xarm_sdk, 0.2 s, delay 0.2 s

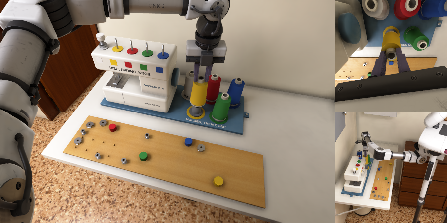R 789 -19 188, 0 0 -100, 51 -86 0, 24. Base. Camera 324 -201 588, 54 37 -76, 55 -83 -1
arm.set_servo_cartesian([788.8, -18.7, 187.7, -179.9, 0.1, 31.0])
arm.set_gripper_position(183)
base.move(0.0, 0.0, 0.0)

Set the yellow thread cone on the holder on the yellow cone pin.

arm.set_servo_cartesian([788.8, -18.7, 176.7, -180.0, 0.0, 30.9])
arm.set_gripper_position(146)
base.move(0.0, 0.1, 0.0)
